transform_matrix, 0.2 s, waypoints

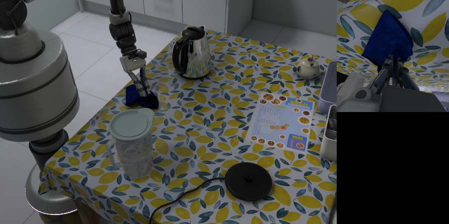R 395 -157 34, -2 -55 -84, 100 -5 1, 5. Camera -107 -1174 949, 38 63 -68, 83 -56 -6
matrix: 0.047 0.999 -0.020 0.395 0.837 -0.051 -0.545 -0.157 -0.546 0.009 -0.838 0.034; gripper: 0.005

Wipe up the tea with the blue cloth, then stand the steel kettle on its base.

matrix: 0.056 0.998 -0.039 0.361 0.839 -0.068 -0.540 -0.151 -0.541 -0.002 -0.841 0.031; gripper: 0.000
